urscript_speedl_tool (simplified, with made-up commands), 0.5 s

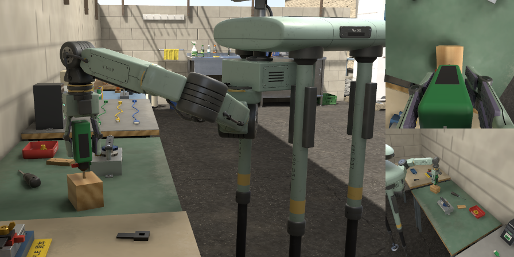R -290 293 1127, 0 100 0, 88 0 47, 58. Base. Camera 444, 0 21 98, 100 0 0

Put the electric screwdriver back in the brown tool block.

speedl(in_tool([0.122, 0.000, -0.060, 0.11, 0.05, 0.00]), a=5)
rq_move(65)
set_base([0.000, 0.000, 0.000])
